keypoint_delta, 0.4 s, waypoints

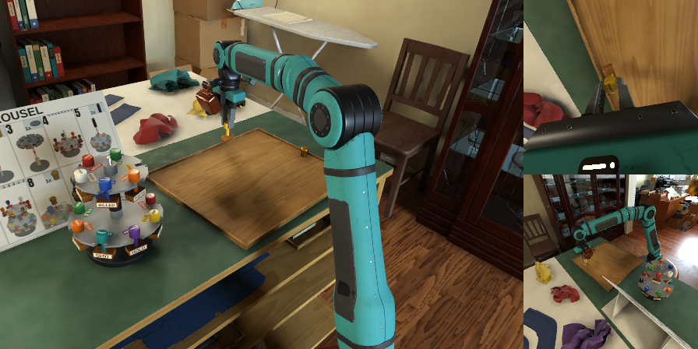R -68 599 1266, 0 100 0, 69 0 -73, 22. Camera 1523, 4 53 85, 100 -7 0

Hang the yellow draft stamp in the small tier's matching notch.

R460460376525500489477500511
